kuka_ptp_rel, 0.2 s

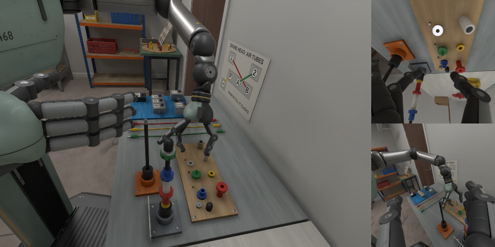R joints -17 40 41 139 -67 36 158, 369 -189 372, 30 95 -7, 94 -30 -12, 126, tips 0 -75 145, 23 74 147, 0 74 147, -23 74 147. L joints 92 28 -110 92 -44 15 -21, 549 4 124, -3 -49 -87, 100 0 -3, 59, tips 0 46 145, 23 -102 129, 0 -31 147, -23 -102 129. Torso joints 774. Base. Camera 531 -424 503, -3 83 -56, 99 9 9

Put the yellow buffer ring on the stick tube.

R: PTP_REL {A1 -0.01, A2 -0.02, A3 0.03, A4 0.05, A5 0.00, A6 -0.01, A7 0.03}
L: PTP_REL {A1 -1.91, A2 -1.99, A3 -0.75, A4 -6.49, A5 1.84, A6 2.67, A7 -4.42}
L: GRIP(46.8)
L: SET_thumb({thumb_x 0.0, thumb_y -4.7, thumb_z 0.0})
L: SET_middle({middle_x 0.0, middle_y -0.1, middle_z 0.1})
